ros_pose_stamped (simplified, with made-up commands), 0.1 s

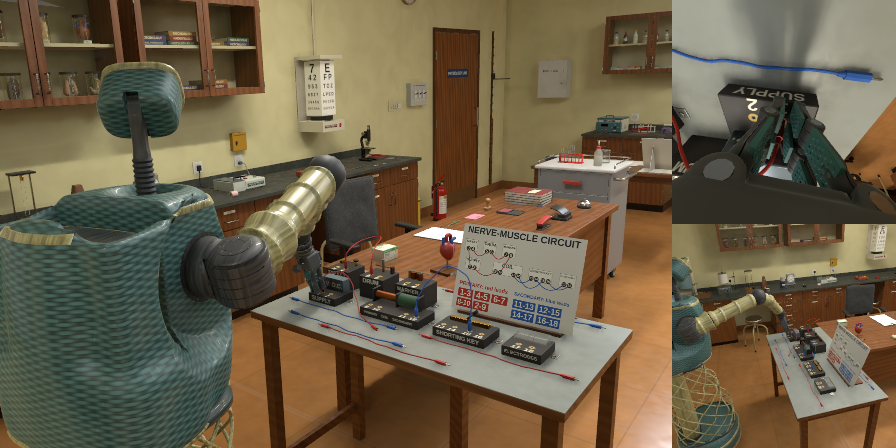R 931 73 60, 27 -14 -95, 43 90 -1, 10. Base. Camera -901 -941 817, 87 44 -24, 44 -90 -4
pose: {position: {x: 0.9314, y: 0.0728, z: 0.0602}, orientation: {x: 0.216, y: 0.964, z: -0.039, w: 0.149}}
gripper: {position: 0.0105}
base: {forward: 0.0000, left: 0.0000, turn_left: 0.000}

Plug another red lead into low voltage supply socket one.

pose: {position: {x: 0.9307, y: 0.0710, z: 0.0615}, orientation: {x: 0.219, y: 0.964, z: -0.041, w: 0.149}}
gripper: {position: 0.0000}
base: {forward: -0.0001, left: 0.0000, turn_left: 0.000}
